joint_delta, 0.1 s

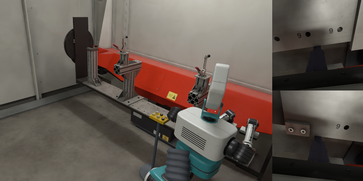R joints 51 -9 -16 65 5 -99 10, 634 -77 16, 28 6 -96, -16 99 1, 0. L joints 47 -13 -15 71 -6 -105 27, 608 86 12, 27 6 -96, -16 99 1, 0. Torso joints 38. Base. Camera -981 -522 1043, 59 69 -41, 78 -62 7

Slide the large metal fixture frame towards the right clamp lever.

R511498504486502500499500 L506501502496505500499500 B499500499
